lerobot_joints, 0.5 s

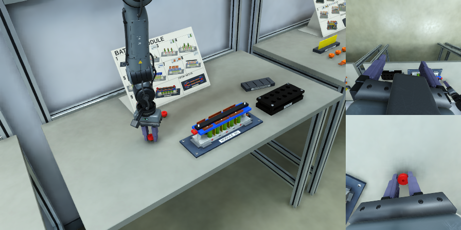R joints -30 77 -69 81 10 -2 -62, -53 -583 20, 0 0 -100, -54 -84 0, 26. L joints 115 -8 -125 114 -46 9 -152, 318 -39 328, 0 0 -100, 0 -100 0, 94. Torso joints 689. Base. Camera 795 -750 747, -77 24 -59, 35 93 -8
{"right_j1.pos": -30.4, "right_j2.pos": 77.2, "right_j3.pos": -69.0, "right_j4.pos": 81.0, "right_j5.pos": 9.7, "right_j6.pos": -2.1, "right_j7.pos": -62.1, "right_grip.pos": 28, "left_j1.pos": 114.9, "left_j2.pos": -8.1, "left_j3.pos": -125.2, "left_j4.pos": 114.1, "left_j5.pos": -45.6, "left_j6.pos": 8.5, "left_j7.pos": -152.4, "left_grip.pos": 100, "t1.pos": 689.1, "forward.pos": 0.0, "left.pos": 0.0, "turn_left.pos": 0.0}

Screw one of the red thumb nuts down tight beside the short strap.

{"right_j1.pos": -31.6, "right_j2.pos": 88.9, "right_j3.pos": -69.7, "right_j4.pos": 102.1, "right_j5.pos": 11.4, "right_j6.pos": -13.0, "right_j7.pos": -70.5, "right_grip.pos": 1, "left_j1.pos": 114.9, "left_j2.pos": -8.1, "left_j3.pos": -125.2, "left_j4.pos": 114.1, "left_j5.pos": -45.6, "left_j6.pos": 8.6, "left_j7.pos": -152.4, "left_grip.pos": 100, "t1.pos": 689.1, "forward.pos": 0.0, "left.pos": -0.1, "turn_left.pos": 0.0}
